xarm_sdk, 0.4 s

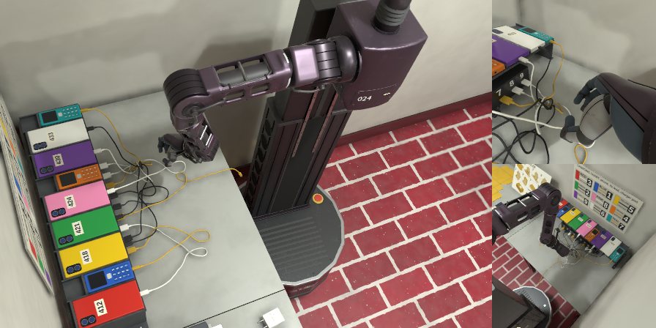R -28 -506 127, 3 -42 -91, -100 -7 0, 12, tips 14 22 91, 14 57 92, 6 36 62, -8 34 56, -18 32 50. Base. Camera 782 -699 1450, -46 27 -84, 32 94 12
arm.set_servo_cartesian([-28.3, -505.9, 126.6, 179.9, -25.1, -85.7])
arm.set_gripper_position(129)
arm.move_thumb(14.2, 21.9, 90.5)
arm.move_index(14.1, 57.3, 91.9)
arm.move_middle(5.7, 36.2, 61.9)
arm.move_ring(-8.3, 34.1, 55.7)
arm.move_little(-18.0, 32.4, 50.1)
base.move(0.0, 0.0, 0.0)

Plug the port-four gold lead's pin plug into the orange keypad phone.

arm.set_servo_cartesian([-28.7, -506.9, 126.0, 179.9, -25.1, -85.7])
arm.set_gripper_position(135)
arm.move_thumb(14.2, 21.8, 90.6)
arm.move_index(14.0, 57.2, 91.9)
arm.move_middle(5.7, 36.7, 61.5)
arm.move_ring(-8.4, 34.1, 54.9)
arm.move_little(-17.8, 32.3, 50.1)
base.move(-43.9, 93.7, -0.4)
